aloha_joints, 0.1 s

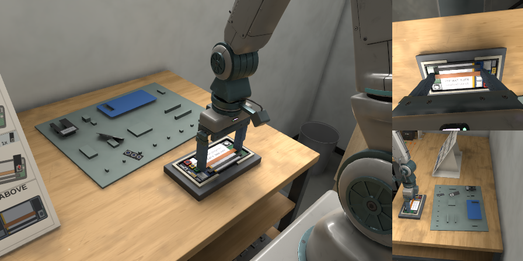R joints 11 21 1 137 -1 22 -10, 391 -62 36, 0 0 -100, 0 100 0, 106. Torso joints 528. Camera 33 378 479, 59 -58 -56, -67 -74 7
[0.195, 0.362, 0.011, 2.397, -0.018, 0.379, -0.167, 0.96, 0.528]

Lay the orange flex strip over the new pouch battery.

[0.195, 0.359, 0.012, 2.393, -0.017, 0.390, -0.167, 1.00, 0.528]
